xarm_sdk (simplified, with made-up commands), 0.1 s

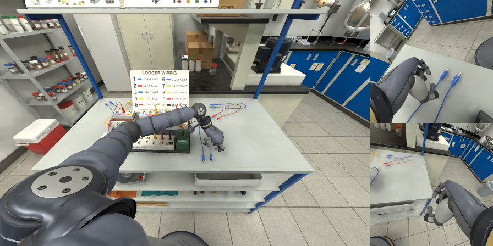R 500 -300 300, 0 35 -94, 100 0 0, 15, tips 17 26 106, 17 68 108, 6 44 74, -9 40 66, -22 39 60. L 528 120 40, 0 0 -100, 2 100 0, 15, tips 17 -26 106, 18 -68 107, 6 -43 74, -10 -40 66, -21 -39 59. Base. Head 31 42. Camera 122 43 570, 64 38 -67, 52 -86 0
right.set_servo_cartesian([499.7, -299.6, 299.8, -179.9, -20.2, 90.2])
right.set_gripper_position(131)
right.move_thumb(17.5, 26.1, 106.5)
right.move_index(17.2, 68.1, 107.6)
right.move_middle(6.4, 43.6, 74.4)
right.move_ring(-9.5, 39.8, 65.7)
right.move_little(-21.5, 39.2, 59.8)
left.set_servo_cartesian([528.1, 120.3, 39.7, -179.8, 0.2, 179.1])
left.set_gripper_position(134)
left.move_thumb(17.2, -25.6, 106.1)
left.move_index(17.6, -68.1, 107.4)
left.move_middle(6.3, -43.4, 73.9)
left.move_ring(-9.8, -40.3, 65.8)
left.move_little(-21.5, -38.8, 59.1)
base.move(0.0, 0.0, 0.0)
head.move(31.1, 42.1)

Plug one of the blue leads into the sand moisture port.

right.set_servo_cartesian([499.7, -299.7, 299.7, -180.0, -20.2, 90.2])
right.set_gripper_position(135)
right.move_thumb(17.4, 26.2, 106.5)
right.move_index(17.5, 67.7, 107.5)
right.move_middle(6.7, 43.7, 74.2)
right.move_ring(-9.5, 40.5, 65.4)
right.move_little(-21.4, 39.3, 59.9)
left.set_servo_cartesian([512.6, 113.3, 26.5, -180.2, -0.1, 175.6])
left.set_gripper_position(135)
left.move_thumb(17.1, -25.4, 106.1)
left.move_middle(6.3, -43.4, 74.0)
left.move_ring(-9.8, -40.4, 65.7)
left.move_little(-21.3, -38.8, 59.2)
